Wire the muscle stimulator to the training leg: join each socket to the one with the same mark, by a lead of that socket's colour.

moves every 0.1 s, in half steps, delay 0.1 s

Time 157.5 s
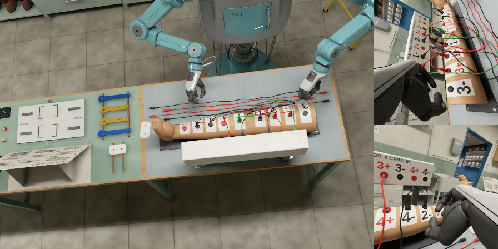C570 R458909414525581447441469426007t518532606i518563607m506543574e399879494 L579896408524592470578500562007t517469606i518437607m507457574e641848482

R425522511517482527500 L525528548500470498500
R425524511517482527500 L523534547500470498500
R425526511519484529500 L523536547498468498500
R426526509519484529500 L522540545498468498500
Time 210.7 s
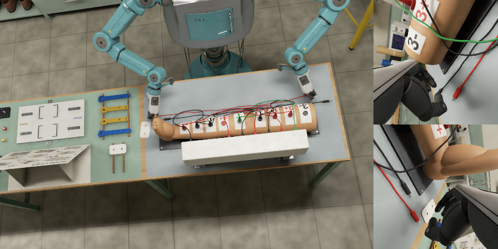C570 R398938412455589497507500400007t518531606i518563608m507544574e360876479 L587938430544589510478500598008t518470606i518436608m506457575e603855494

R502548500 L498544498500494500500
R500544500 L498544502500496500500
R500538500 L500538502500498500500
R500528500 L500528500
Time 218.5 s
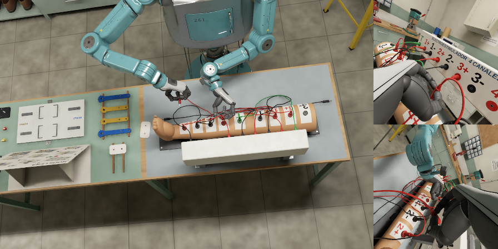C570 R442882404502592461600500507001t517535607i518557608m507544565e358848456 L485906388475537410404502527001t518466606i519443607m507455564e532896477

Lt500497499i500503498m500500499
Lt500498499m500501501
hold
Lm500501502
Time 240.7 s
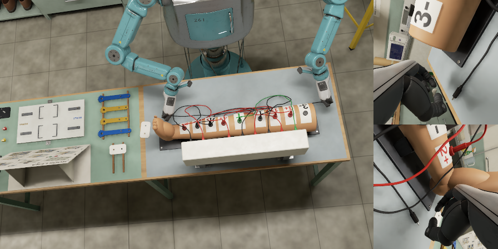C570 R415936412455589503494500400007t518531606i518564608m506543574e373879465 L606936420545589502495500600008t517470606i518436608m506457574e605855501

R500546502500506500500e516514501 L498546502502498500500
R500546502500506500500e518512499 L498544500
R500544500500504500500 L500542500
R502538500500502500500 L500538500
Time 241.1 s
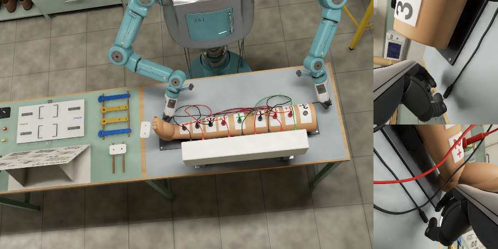C570 R415944412455589504489500401007t518531606i518564608m506543574e375881465 L606944420545589503494499600008t517470606i518436608m506457574e603860500

R500528500 L500528500e492514491
R500518500 L500518500
R500512500 L500512500
R500508500 L500510500
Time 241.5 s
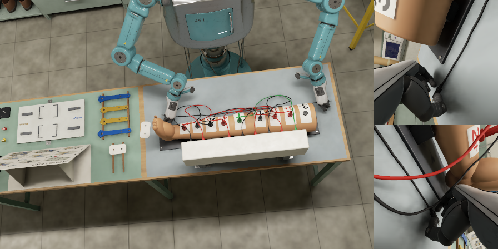C570 R415951412455589505488500401007t518531606i518564608m506543574e377884466 L606951420545589503494500600008t517470606i518436608m506457574e601863498

R500508502
hold
Rt501502501i500498501 Lt500498501i500502501
Rt500504501i500496501 Lt500496501i500504501
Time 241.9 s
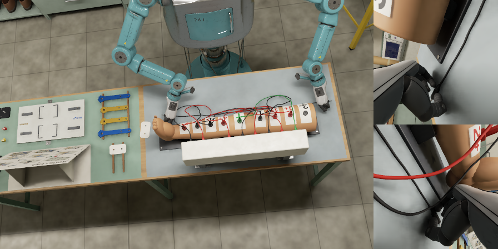C570 R415951412455589504488499401007t517531606i518563607m506543574e378884466 L606951420545589503494500600008t517469606i518437607m506457574e601864498

hold
Rt501503500i501495500 Lt500496500i500505500
Rt501502500 Li501505501
Ri501496501
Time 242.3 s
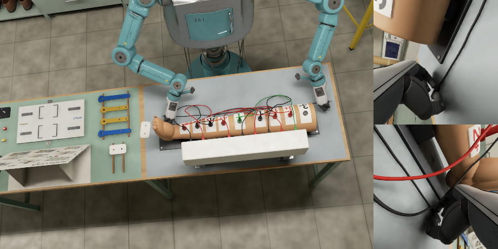C570 R415951412455589504488499401001t517535606i518560607m506543574e378884466 L606951420545589503494500600001t517465607i518441607m506457574e601864498

Rt501497500i500500501 Lt501502499i500501500
Rt501500499i500498499m500500499 Lt501499498i500502498m500500498
Rt501503498i500496498m500500497 Lt501497497i500503497m500500497
Rt501505498i501495498 Lt501496498m500500497
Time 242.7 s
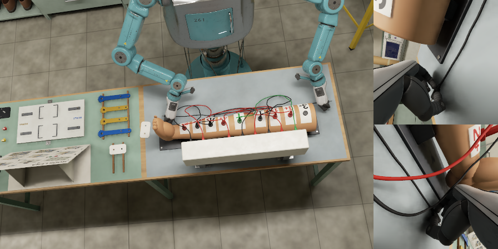C570 R415951412455589504488499401002t517534605i518559606m506543573e378884466 L606951420545589503494500600002t518466606i519442607m506457573e601864498

Rm500500497 Lt501495499i501504499m500500497
Rm500500497 Lt500496499m500500497
Rm500500497 Li501505499m500500497
Rm500500497 Lt500495498m500500497
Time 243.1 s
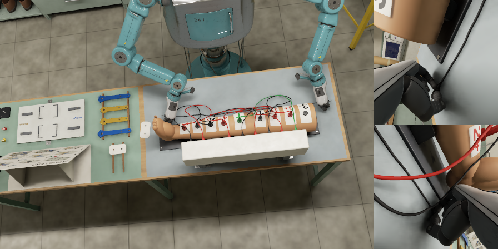C570 R415951412455589504488499401001t518535605i519558606m506543569e378884466 L606951420545589503494500600001t518465606i519442607m507456569e601864498

Rm500500497 Lm500500497
hold
Rt501504499i501495499m500500497 Li501506498m500500497e495512509
Rm500500497 Lt501494498m500500497e489524518
Rm500501498 Le486530525
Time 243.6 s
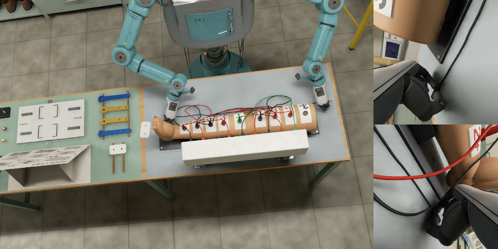C570 R415951412455589504488499401000t518535605i519558606m506543566e378884466 L606951420545589503494500600001t518465606i519443607m507456566e600864499

Rt500505498i500494498m500501498 Lm500499498e484532525
Le482534526
Le478536524
Le474538525
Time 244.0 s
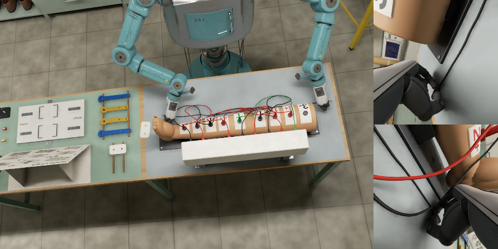C570 R415951412455589504488499401001t517535605i518558607m506544563e378884466 L606951420545589503494500600001t518465606i519443607m507455563e596872505

Le470540526
L500504502e468542524
Le463542521
Le459542520
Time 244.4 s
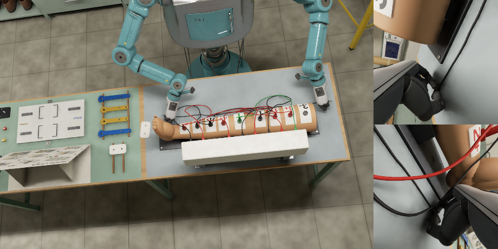C570 R415951412455589504488499401001t517535605i518558607m506544563e378884466 L606951420545589503494500600001t518465606i519443608m507455563e592878508

Le454542516
Le454540514
R499498508 L499496508
R501490516 L499488516
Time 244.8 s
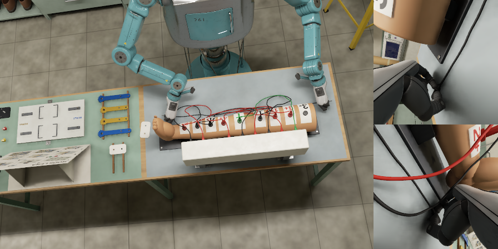C570 R415951412455589504488499401001t517535605i518558607m506544563e378884466 L605951420545589503494500600001t518465606i519443608m507455563e583887512

R500482533i501495498m500501500 L498480533500500498500t500495497
R499480551t501503499i501497499 L494480556t500497498i500503498
R497486563t500502499m500500501 L495486572t500498499m500500501
R496494572i500497499m500499502e478498526 L496494580m500500502
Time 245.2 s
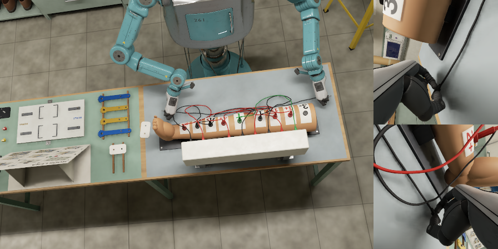C570 R415948420455589504489499401001t518535606i519558608m506545563e374883470 L605948429546589503494500600001t518465606i519443608m507455563e584884523

R495498574t500502499 L496498582t500497498
R495500574m500500502 L494498582t500497499
R495498574 L494498582
R497496576 L494496582t500498499
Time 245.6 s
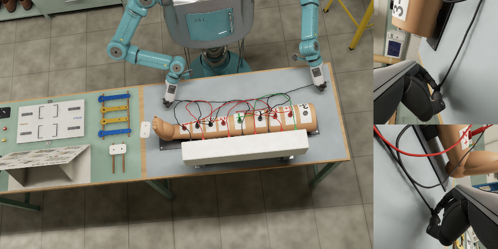C570 R414947436455589504489499401001t517535606i518558608m506544565e370884477 L603947446546589503494500600002t518466606i518443607m507455565e584879540

R497492576 L492494583m500500501
R498488569e488500522 L492490579500498500500
R508474525502490500500 L489472551494494509500
R522458474506476499500 L484454515485488521500
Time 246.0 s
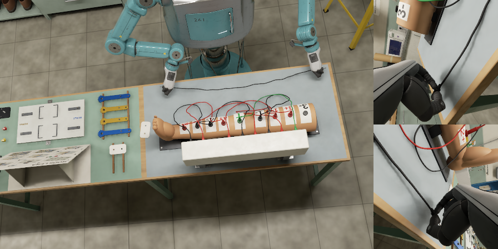C570 R414945450455589505489499401001t517535606i518558608m506544565e368884482 L602945462545589503494500600002t518466606i519443607m507455565e581873551

R532446441508468497500 L483448487483484527500
R539444432506464497500 L486452476483484529500e497494509
R544442437504464497500 L487456472481484530500e496502503
R547442445502464498500 L488456468479484530500e498504498
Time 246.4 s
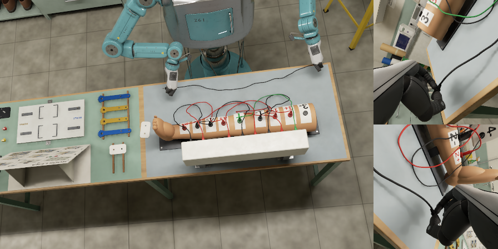C570 R420935440456590498510503401001t517535606i518558608m506544565e366880475 L598935461529596496483510598002t518466606i519443607m507455565e580869556

R552444452500462498500 L490456465481484530500
R555442456500462498500 L489458463481484530500
R555444456500462498500 L489460463479484530500
R553444454500464498500 L489460463479484530500
